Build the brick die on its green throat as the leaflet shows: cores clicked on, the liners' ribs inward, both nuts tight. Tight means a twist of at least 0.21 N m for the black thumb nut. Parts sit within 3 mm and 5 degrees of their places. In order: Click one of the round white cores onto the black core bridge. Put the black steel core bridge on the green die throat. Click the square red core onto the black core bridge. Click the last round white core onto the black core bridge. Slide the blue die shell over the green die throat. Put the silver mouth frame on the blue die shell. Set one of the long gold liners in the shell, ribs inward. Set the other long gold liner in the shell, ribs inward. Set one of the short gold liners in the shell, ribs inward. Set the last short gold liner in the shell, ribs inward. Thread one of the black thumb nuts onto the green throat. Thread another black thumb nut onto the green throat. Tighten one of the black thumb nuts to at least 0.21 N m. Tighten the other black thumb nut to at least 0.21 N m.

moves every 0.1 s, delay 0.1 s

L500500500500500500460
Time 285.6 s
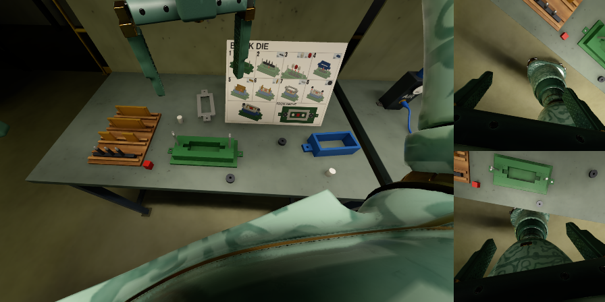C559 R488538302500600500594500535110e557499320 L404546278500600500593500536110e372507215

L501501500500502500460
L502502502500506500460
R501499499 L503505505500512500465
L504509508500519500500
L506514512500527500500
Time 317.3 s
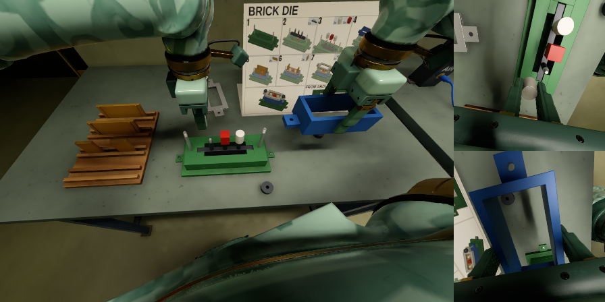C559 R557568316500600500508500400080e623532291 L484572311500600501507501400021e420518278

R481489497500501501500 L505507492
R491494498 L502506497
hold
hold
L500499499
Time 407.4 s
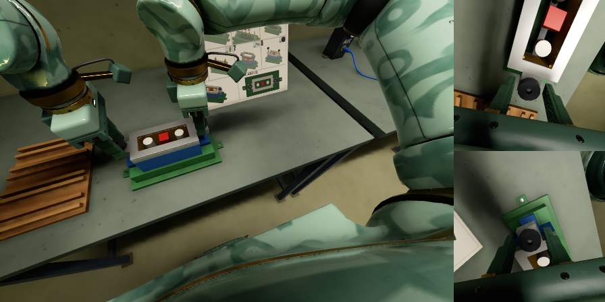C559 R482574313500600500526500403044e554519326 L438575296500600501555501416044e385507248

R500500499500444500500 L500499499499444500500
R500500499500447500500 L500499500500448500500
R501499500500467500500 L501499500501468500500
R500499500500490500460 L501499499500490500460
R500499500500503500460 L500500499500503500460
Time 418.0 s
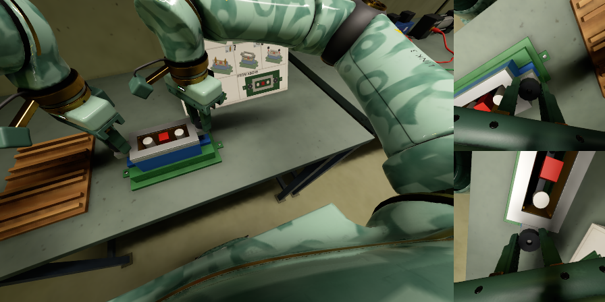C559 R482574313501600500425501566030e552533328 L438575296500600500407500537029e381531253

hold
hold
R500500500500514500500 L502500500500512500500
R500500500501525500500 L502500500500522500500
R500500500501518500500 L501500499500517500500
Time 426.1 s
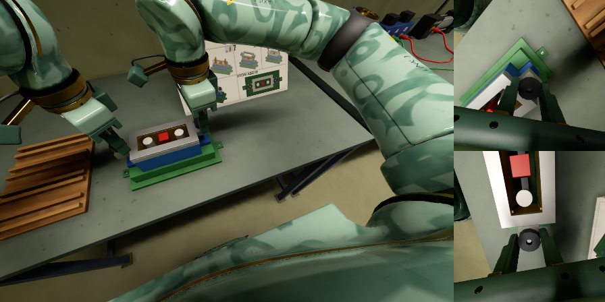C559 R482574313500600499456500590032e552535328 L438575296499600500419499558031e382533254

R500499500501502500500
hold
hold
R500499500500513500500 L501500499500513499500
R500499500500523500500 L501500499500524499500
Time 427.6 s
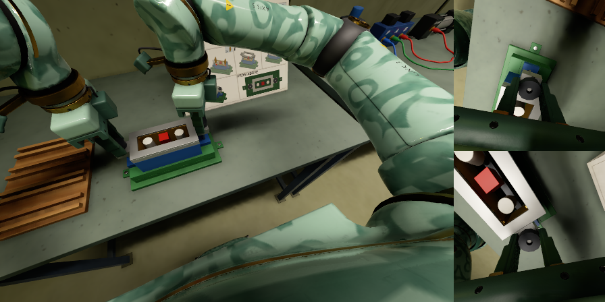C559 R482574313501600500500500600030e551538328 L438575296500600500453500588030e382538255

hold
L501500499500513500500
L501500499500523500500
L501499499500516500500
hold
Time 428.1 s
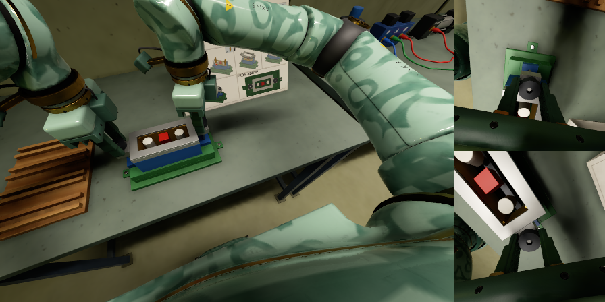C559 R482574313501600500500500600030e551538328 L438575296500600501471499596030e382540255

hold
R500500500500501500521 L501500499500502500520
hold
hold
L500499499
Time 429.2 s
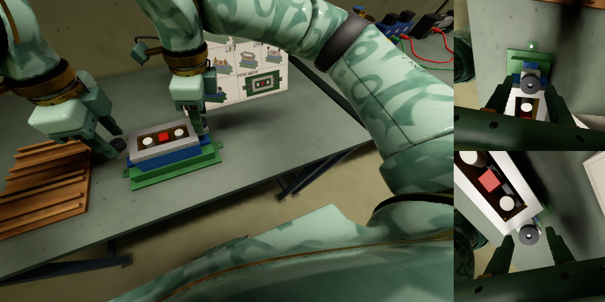C559 R482569313501600500501500600051e551535328 L438570296500600501474499597050e382536255

R528483510 L473483489
R533488511 L467489487
R533492511 L467492487
R526495509 L475494490
R516496505 L485497494
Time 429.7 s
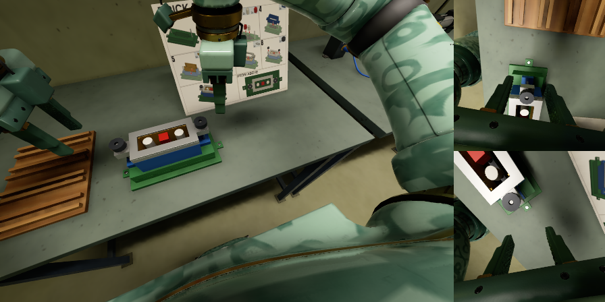C559 R496560318500600500501500600051e565529327 L424561290500600501474499597050e375531243

R507498502 L493499497
hold
hold
L500499500
hold
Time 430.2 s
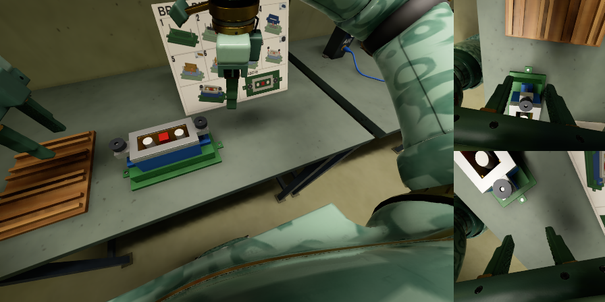C559 R501559320500600500501500600051e569528327 L420560289500600501474499597050e373531240

hold
hold
hold
hold
hold
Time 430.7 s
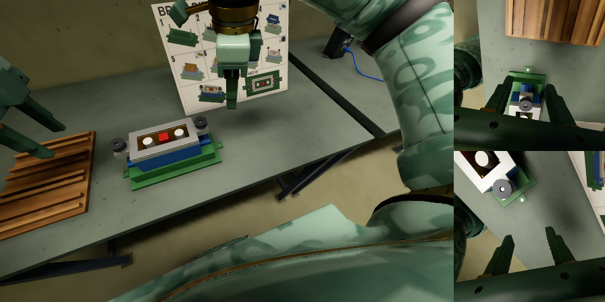C559 R501559320500600500501500600051e569528327 L420560289500600501474499597050e373530240

done
